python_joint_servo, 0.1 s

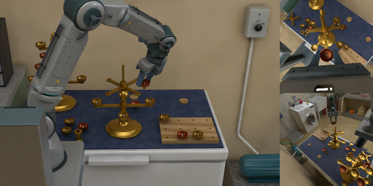R joints 80 21 24 104 17 63 70, 358 -351 285, 29 29 -91, 69 -72 -1, 42. Torso joints 605. Base. Camera -1047 -278 1019, 87 -4 -49, -4 -100 1
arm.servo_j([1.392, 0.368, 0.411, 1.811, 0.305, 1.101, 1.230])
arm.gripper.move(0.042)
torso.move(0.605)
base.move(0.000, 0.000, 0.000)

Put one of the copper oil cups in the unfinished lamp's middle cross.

arm.servo_j([1.391, 0.370, 0.411, 1.808, 0.302, 1.107, 1.229])
arm.gripper.move(0.032)
